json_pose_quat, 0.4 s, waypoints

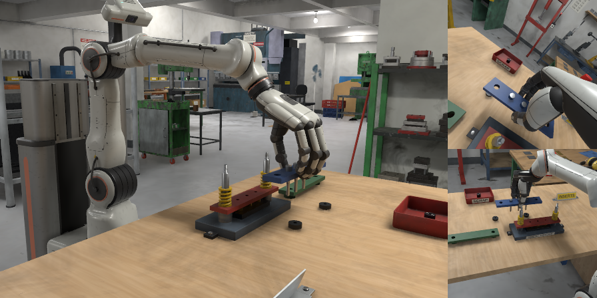R 603 78 987, 3 8 -100, 100 -1 3, 41, tips 23 34 177, 30 98 179, 5 95 178, -18 92 173, -39 92 155. Base. Camera 905 -801 1202, -49 85 -19, 86 50 1
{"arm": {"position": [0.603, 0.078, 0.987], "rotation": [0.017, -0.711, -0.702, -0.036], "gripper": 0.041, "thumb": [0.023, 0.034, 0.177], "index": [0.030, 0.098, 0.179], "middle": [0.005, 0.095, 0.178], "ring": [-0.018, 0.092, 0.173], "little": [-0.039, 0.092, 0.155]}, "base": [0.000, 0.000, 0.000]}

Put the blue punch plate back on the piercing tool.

{"arm": {"position": [0.542, 0.043, 1.037], "rotation": [0.019, -0.710, -0.703, -0.034], "gripper": 0.026, "thumb": [0.025, 0.086, 0.157], "index": [0.029, 0.067, 0.169], "middle": [0.006, 0.082, 0.173], "ring": [-0.017, 0.086, 0.171]}}
